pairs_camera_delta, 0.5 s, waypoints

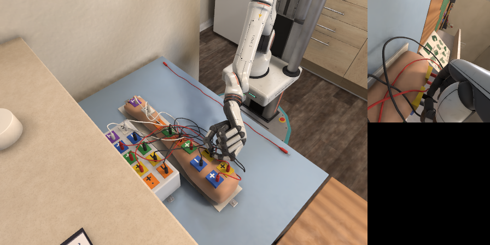R 86 105 832, -76 63 -14, 60 61 -53, 0, tips 25 55 153, 25 83 157, 9 62 96, -14 59 84, -31 58 75. Base. Camera 860, -3 -62 -79

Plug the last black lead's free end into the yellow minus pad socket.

position x=-51 y=-109 z=+36 rotation rx=+1.5 ry=-10.3 rz=+1.1 grip=+8 thumb thumb_x=-1 thumb_y=-10 thumb_z=+3 index index_x=-1 index_y=+5 index_z=-1 middle middle_x=+0 middle_y=+0 middle_z=+9 ring ring_x=+0 ring_y=-1 ring_z=+8 little little_x=+1 little_y=-2 little_z=+8 | base forward=+0 left=+0 turn_left=+0.0
